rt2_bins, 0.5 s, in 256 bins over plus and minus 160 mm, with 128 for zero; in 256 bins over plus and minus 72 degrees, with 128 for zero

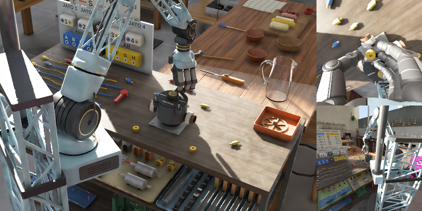R 646 258 972, 0 -1 -100, -9 -100 1, 42, tips 0 -31 176, 30 28 178, 0 34 178, -30 26 177. Base. Camera -321 -1158 2010, 43 71 -56, 87 -50 4

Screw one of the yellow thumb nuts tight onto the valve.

0 126 127 141 128 128 209 189 128 128 128 128 129 128 128 126 128 128 127 128 128 128 128
